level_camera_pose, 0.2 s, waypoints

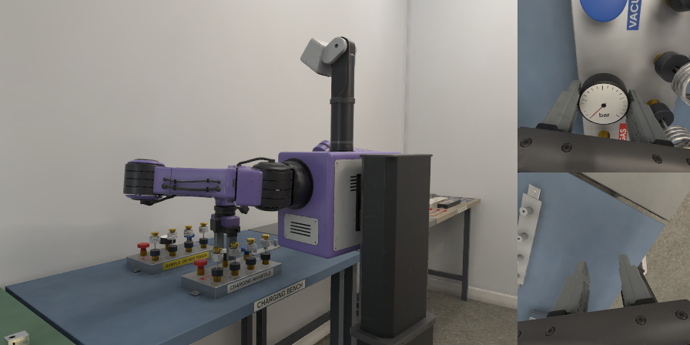R 257 224 1502, 0 100 0, 100 0 -9, 38. L -104 331 1180, 0 100 0, 62 0 -78, 57. Base. Camera 405, 0 6 100, 100 0 0
R564556625500600500600500491038 L474583545500600500562500422057 B500500500

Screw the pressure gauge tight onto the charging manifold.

L474582545500600500562500422070
